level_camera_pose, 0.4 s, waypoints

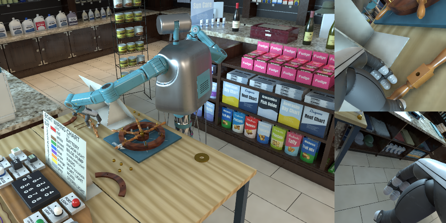R 109 727 2372, 0 100 0, -100 0 5, 31, tips 15 24 125, 21 69 125, 4 70 125. L -501 965 1658, 0 100 0, -92 0 -40, 31, tips 15 -24 124, 21 -69 125, 4 -69 125. Base. Camera 991, -1 47 88, 100 3 0
R527682843500600500400500505031t500500500i500500500m500500500 L375741664500600500408500460031t500500500i500500500m500500500 B500500500

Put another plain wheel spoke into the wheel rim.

L375744664500600500408500460031i500501500
